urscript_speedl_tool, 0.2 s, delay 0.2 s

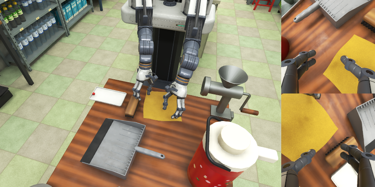R 20 711 639, -3 94 -35, -71 -27 -66, 60, tips 0 -39 145, 12 38 147, -12 37 147. L 144 699 525, -27 87 -42, -50 24 83, 59, tips 0 39 145, 12 -37 147, -12 -38 147. Camera 1526, 1 74 67, 100 -1 0

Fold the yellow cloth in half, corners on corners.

speedl(in_tool([0.016, -0.022, 0.008, 0.33, 0.01, -0.62]), a=5) # right
rq_move(134) # right
set_thumb([0.000, 0.000, 0.000]) # right
set_index([0.000, 0.000, 0.000]) # right
set_middle([0.000, 0.000, 0.000]) # right
speedl(in_tool([-0.076, 0.066, -0.034, -0.30, -0.17, 0.49]), a=5) # left
rq_move(134) # left
set_thumb([0.000, 0.000, 0.000]) # left
set_index([0.000, 0.000, 0.000]) # left
set_middle([0.000, 0.000, 0.000]) # left
